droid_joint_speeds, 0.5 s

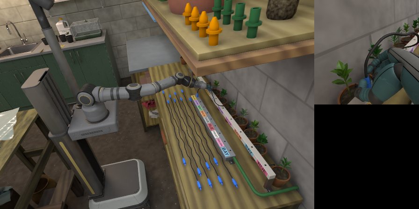R joints 15 94 84 43 24 -52 -34, 803 29 120, 81 24 -53, 35 -93 10, 7, tips 15 25 91, 15 53 92, 6 36 60. Torso joints 574. Base. Camera 379 -966 814, 5 80 -60, 98 -16 -13

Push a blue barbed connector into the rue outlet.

[0.46, -0.10, 0.07, 0.79, 0.08, -0.38, -0.11, 0.86, 0.000, 0.000, 0.000, 0.000, 0.000, 0.000, 0.000, 0.000, 0.000, 0.004, 0.000, 0.000, 0.000]
